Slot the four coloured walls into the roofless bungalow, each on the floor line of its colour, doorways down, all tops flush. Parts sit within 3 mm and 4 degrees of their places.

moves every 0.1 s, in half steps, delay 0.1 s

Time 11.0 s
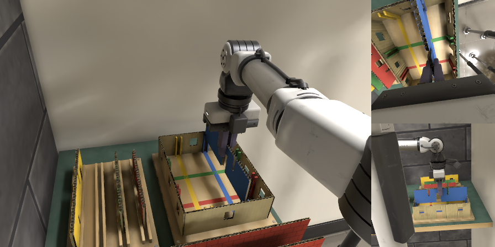C533 R530605376501600499596500528006e552541289

R500538500
R500538502e496516501
R500534500e498508501
R500528500
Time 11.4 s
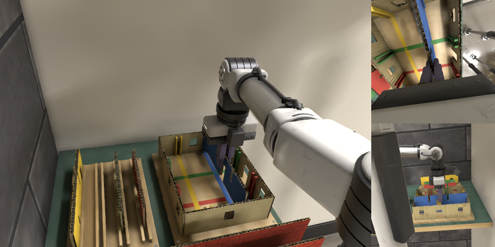C533 R530613376501600499596500528006e552546289

R500518500
R500510500
hold
R500502500
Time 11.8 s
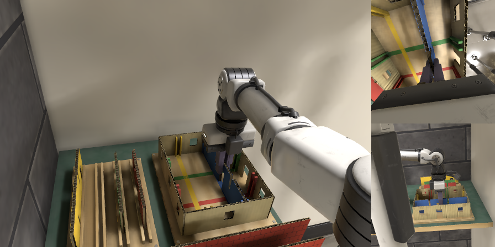C533 R530618376500600499596500528006e552547290

hold
hold
R500502500500500500524
hold
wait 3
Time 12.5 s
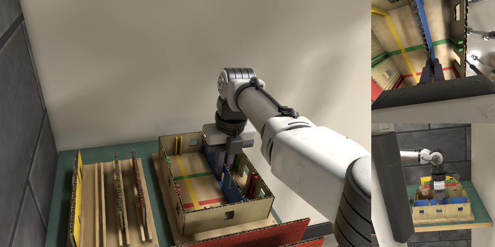C533 R530618376500600499596500528022e552548290

hold
hold
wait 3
R500486500
R500470500
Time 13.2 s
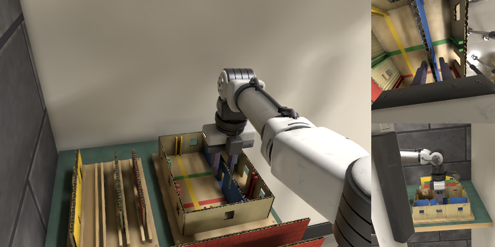C533 R530618376501600499596500528030e552548290

R500452500
R498442500
R484456496
R468478490
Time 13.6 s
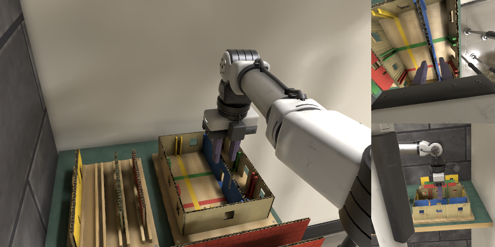C533 R529606375500600499596500528030e552542289

R440492483
R415496477e495496505
R396500472e489496510
R385500467e484502515
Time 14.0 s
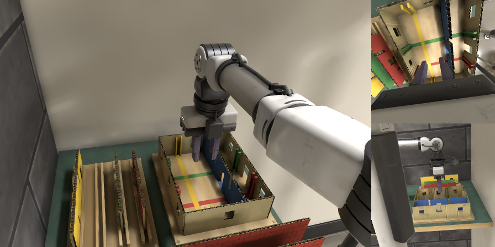C533 R515605371501600499596499528030e552542290

R381502466e478504521
R385504467e475506525
R402506473e478508523
R425506479e480504522
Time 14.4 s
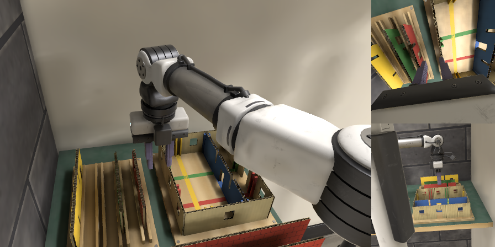C533 R490606364502600499596499528030e547543294

R454506486e488502514
R477504494
R492504498
R498504500
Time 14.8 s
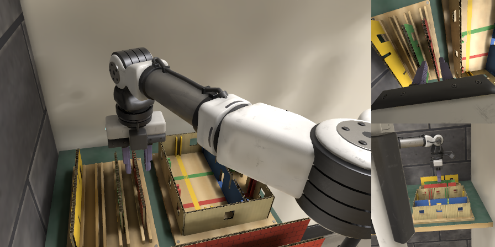C533 R482607362501600499596499528030e544544298

hold
hold
hold
R500512500
R502528500
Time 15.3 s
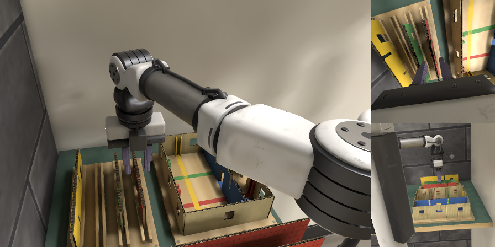C533 R482608361501600499596499528030e544544298

R502542500
R500548500501500502500
R500542500
R500530500e497508503
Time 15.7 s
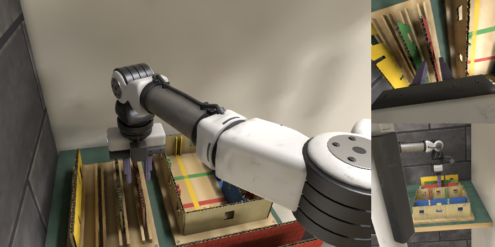C533 R482617361500600499596500528030e544550297

R500514500e497502503
R500504500e500500500
hold
R500500500500500500470
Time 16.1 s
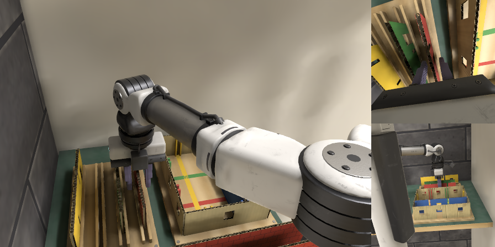C533 R482620361500600499596500528030e544550298

hold
hold
hold
hold
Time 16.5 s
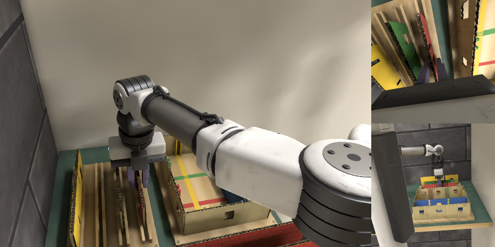C533 R482620361500600500596500528007e544550298

hold
hold
hold
R500486500
R500464500
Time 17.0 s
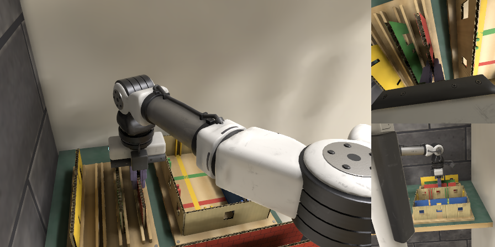C533 R482620361500600500596500528006e544550298

R502434500
R502410500e502454499
R504412501499498498500e502450500
R506428500499492498500e502462500
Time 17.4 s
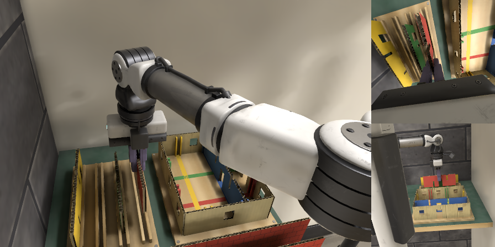C533 R482604362500600499596500528006e545544297

R519456499500478500500e511474490
R535482499500464500500
R554496499500446500500
R568500499500432498500e530490470
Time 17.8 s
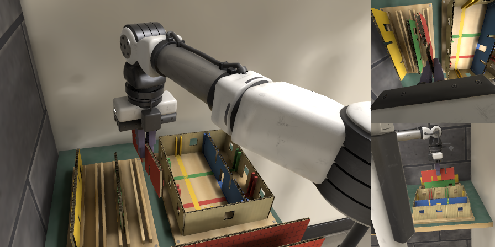C533 R488596362500600499588501547006e547537295

R575500496500424498500e535488468
R578500495499422498500e534484471
R577500497499420498500e534488471
R577502497501420496500e535486474
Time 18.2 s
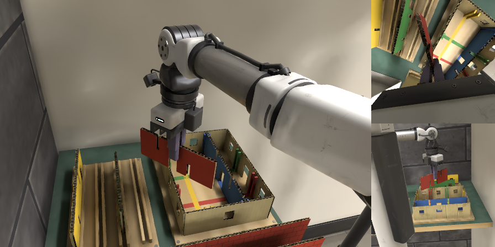C533 R506596361501600498541501591006e556534287

R577502497501422496500
R575504496500426498500
R563506497500436498500
R548510500500450498500
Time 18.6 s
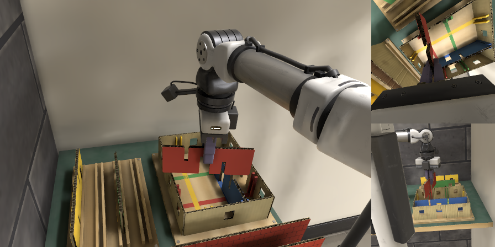C533 R522596360502600499488501599006e564532282

R531508500500468498500e514490493
R515506500500484498500e507494496
R506504500
R502504500500498500500
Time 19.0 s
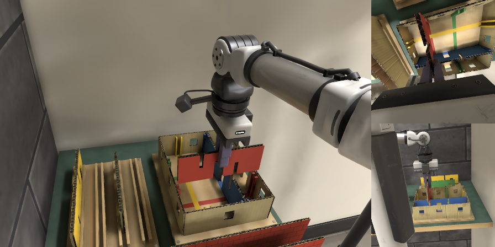C533 R526598360503600500473501596006e566531281

hold
hold
R498500500
hold
R500502500
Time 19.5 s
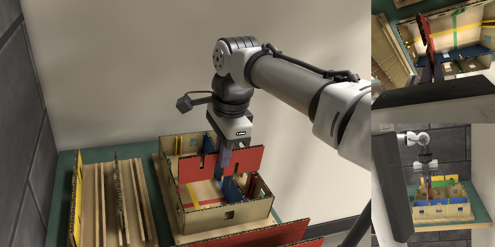C533 R526598360503600500472501596006e565531281

R498504500
R498508500
R498508500
R498508501
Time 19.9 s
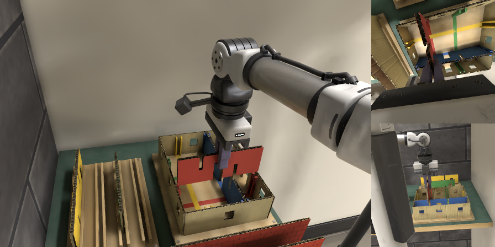C533 R526599360503600500472501596006e565532281

R498508500
R498510500
R500512500
R500518500500502500500
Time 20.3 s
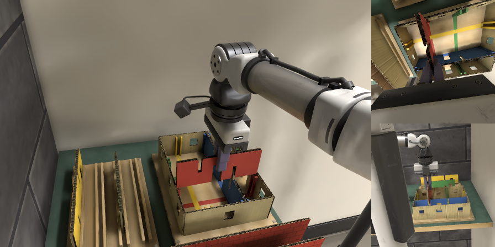C533 R525601360502600500472501596006e565533281

R500524500500502502500
R502526500499500504500
R500532498499500504500
R500536500
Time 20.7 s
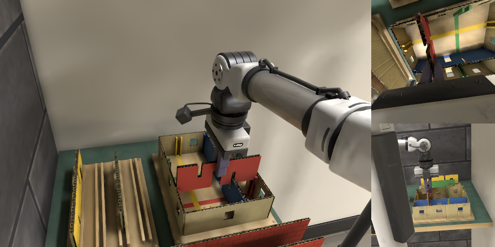C533 R526606360501600499473501596006e564536280

R500538500e496512501
R500538500
R500532500
R500528498
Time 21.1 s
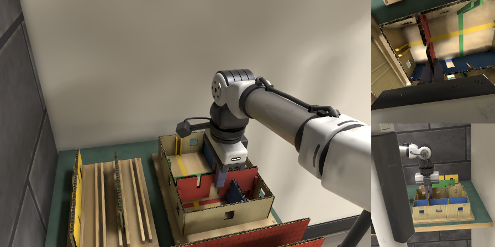C533 R526614360500600499473501596006e564538281

R500520500
R500512500
hold
hold
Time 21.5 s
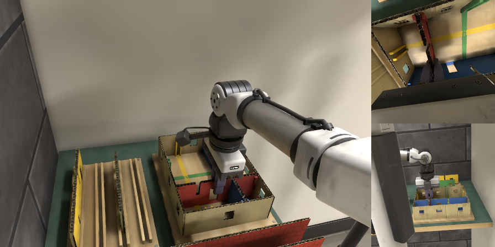C533 R526618360500600499473501596006e563541281

R500504500500500500524
hold
hold
hold
R500502500
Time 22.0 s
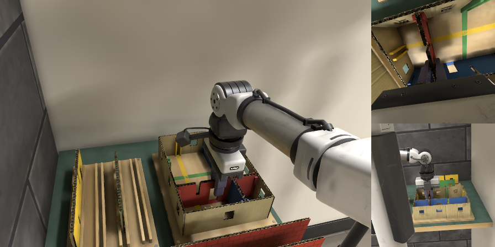C533 R526618360500600499473501596021e563541281

hold
hold
hold
R500486500
R500468500
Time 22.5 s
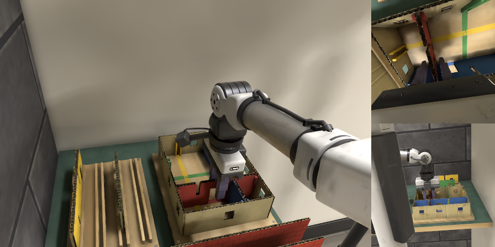C533 R526618360500600499473501596030e563541281

R500450500
R498444500e506466500
R484456498500508500500
R466476498500520500500
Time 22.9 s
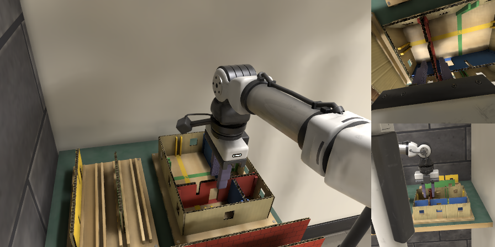C533 R525607360500600499474501596030e564535281

R439492495500536500500
R417498494500550500500
R395500492500562500500e457512530
R381500489500568500500e451510537
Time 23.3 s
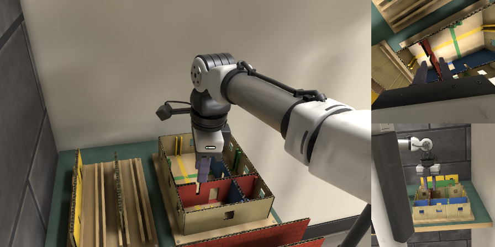C533 R510606359500600500504500600030e558537285

R377500488500572500500e450510541
R377502490500574502500e447514548
R377502490500574502500e445516554
R375500489500572502500e446510561
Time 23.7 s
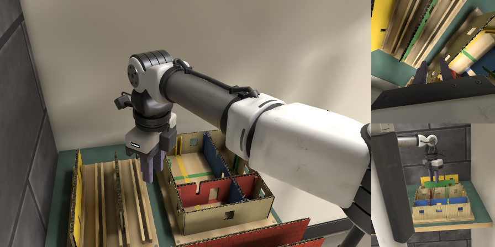C533 R484606356501600500556499583030e546540296

R377500488500572502500
R385504490499568504500
R403508492499556504500
R426506492500544502500
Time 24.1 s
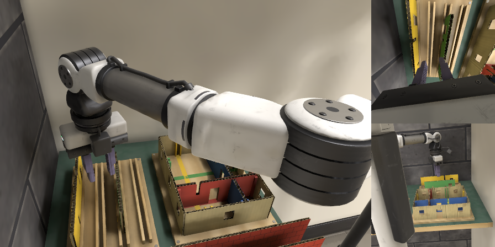C533 R461606354502600500587499549030e537543307

R452504494500528502500
R474504498499514504500
R490504499e497496505
R498504500e498492501
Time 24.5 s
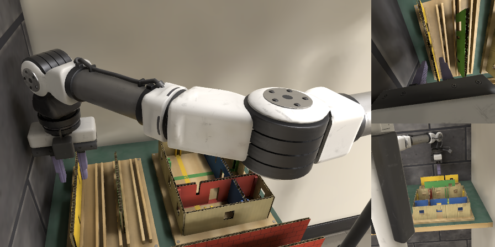C533 R450607353501600500596499528030e532545317

Re500496502
hold
R500500500500500500500
hold
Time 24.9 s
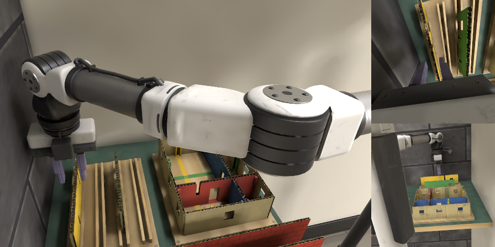C533 R450608353500600500596500528030e532544317

R500502500
R502512499
R503526497498500500500
R503540497
R502546499
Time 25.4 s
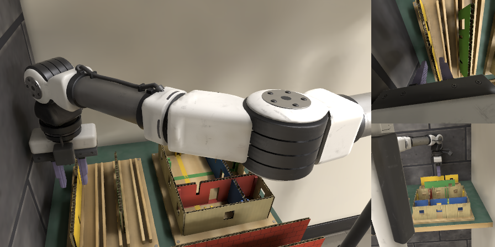C533 R450612352501600499596500528030e532545316

R502540500
R500530500
R500514500
R500504500
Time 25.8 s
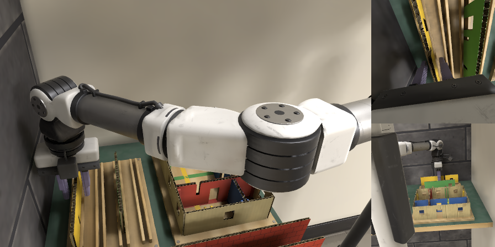C533 R450620352501600499596500528030e532550317

hold
R500500500500500500470
hold
hold
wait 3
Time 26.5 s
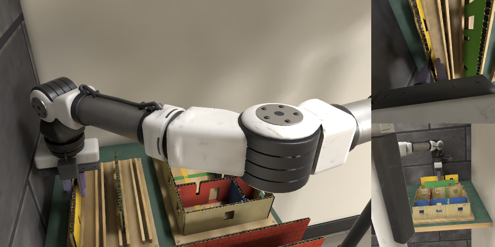C533 R450620352501600499596500528008e532551317

hold
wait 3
R500486500
R500466500
R500432500
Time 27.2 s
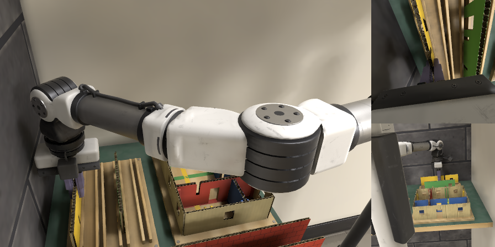C533 R450619352501600499596500528006e532550316

R500408502e500448500
R504410501e502446499
R513426505e506460493
R536456511e512476476
